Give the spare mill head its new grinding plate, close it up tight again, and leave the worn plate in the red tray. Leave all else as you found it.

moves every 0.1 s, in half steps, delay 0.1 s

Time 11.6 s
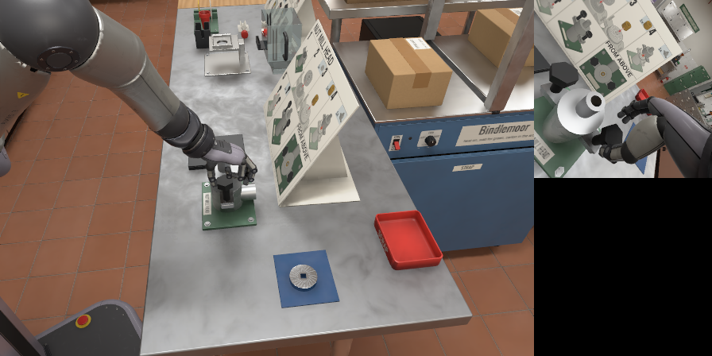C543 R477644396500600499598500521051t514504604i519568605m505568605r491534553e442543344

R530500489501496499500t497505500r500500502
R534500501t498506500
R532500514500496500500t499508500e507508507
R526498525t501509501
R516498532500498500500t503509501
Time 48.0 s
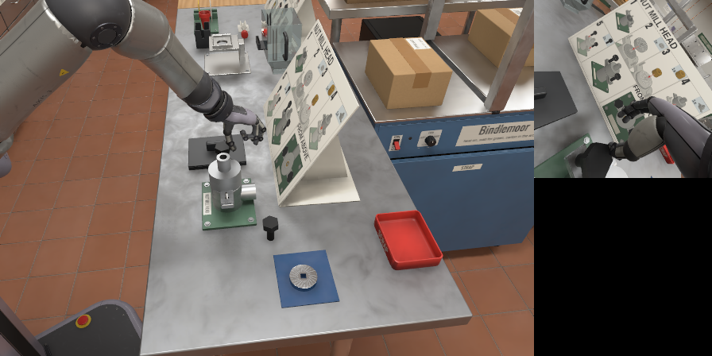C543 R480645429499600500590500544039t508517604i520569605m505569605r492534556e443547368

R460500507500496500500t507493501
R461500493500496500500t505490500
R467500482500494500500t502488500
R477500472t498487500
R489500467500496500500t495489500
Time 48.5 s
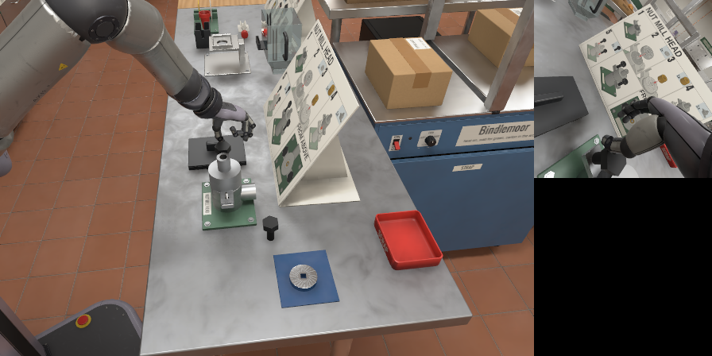C543 R474644430499600500588500548042t520514604i520569605m505569605r492534556e442546367

R499500466500496500500t494492500
R511500468500494500500t492495500
R522500477t491499500
R529500487500494500500t492502500
R533500500t493505500
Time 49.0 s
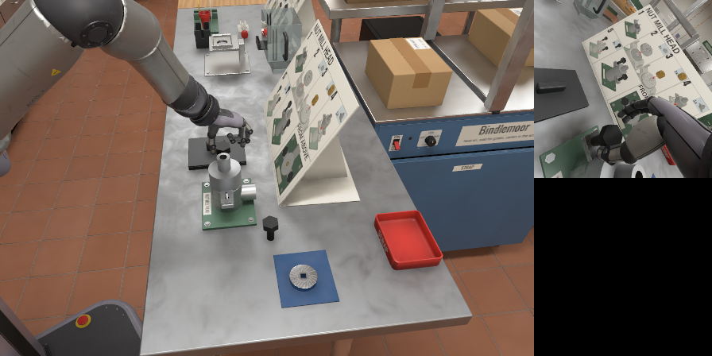C543 R475645424499600500586500551054t514502604i520569605m505569605r492534556e443545363

R529500511500496500500t495508500
R523500522500494500500t498509500
R516498532t501510500
R504498537501494499500t504509500
R491498538t506508501
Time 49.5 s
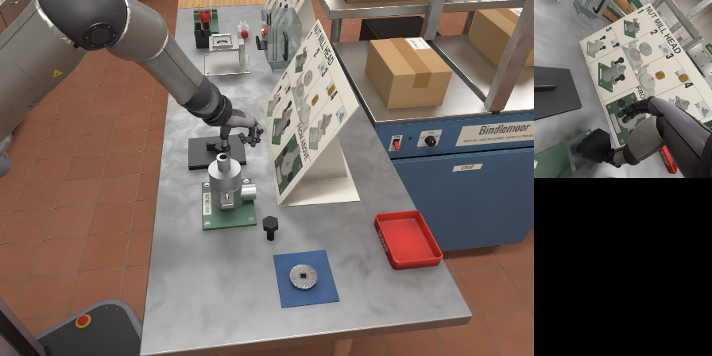C543 R480645426499600500584501553049t506506604i520569605m505569605r492534556e443546365

R479498533500494500500t507506501
R468500527t509502501
R461500514500496500500t509498501
R459500502500496500500t508494501
R462500488500494500500t506490501
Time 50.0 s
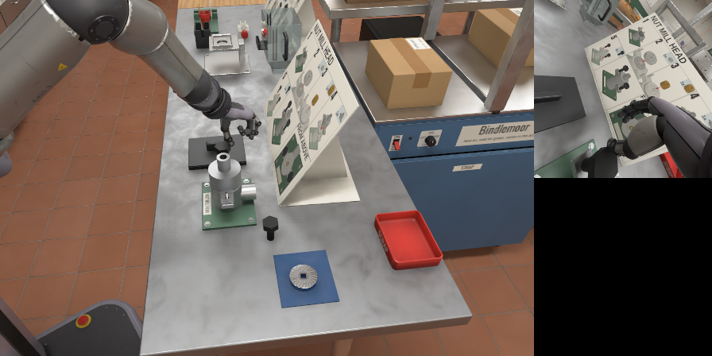C543 R477644432499600500582500557035t513521604i520569605m505569605r492534556e442546369

R468502477t502488500
R480502469500494500500t499487500
R493500466t495489500
R501500472500496500500t494491500
Rt492495500
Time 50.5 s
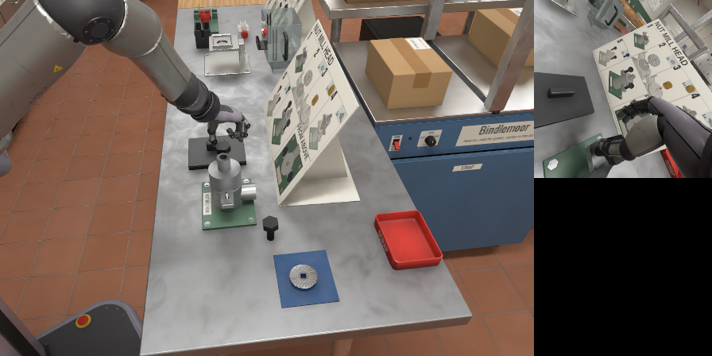C543 R472645428499600500580500560048t520507604i520569605m505569605r492534556e442545364

R502500490t491499500
Rt491502500
Rt492504500
Rt494506500
Rt496507500
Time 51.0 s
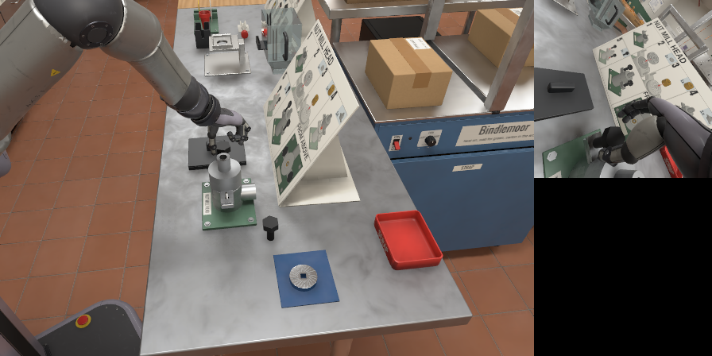C543 R473645427499600500580500560053t512503604i520569605m505569605r492534556e443545363

Rt497508500
Rt498509500
Rt499510499
R504500499t500511499
R510498493499498499500
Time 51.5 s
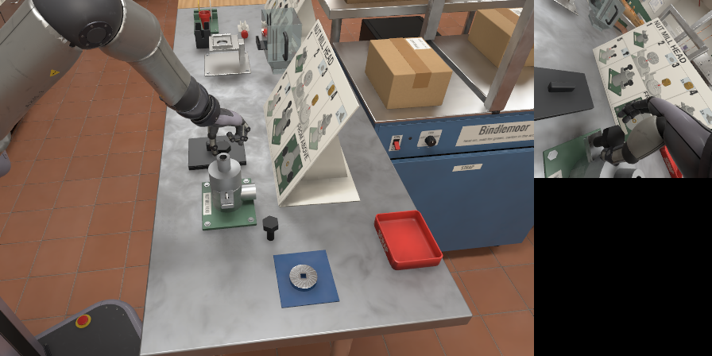C543 R473645426499600500580501560051t510505604i520569605m505569605r492534556e443545363

R520498490499496499500t500511500
R530498494t501512500
R532498503501496499500t501512500
R530498515501496499500t502512499e504508510
R523500525500494500500e502508520
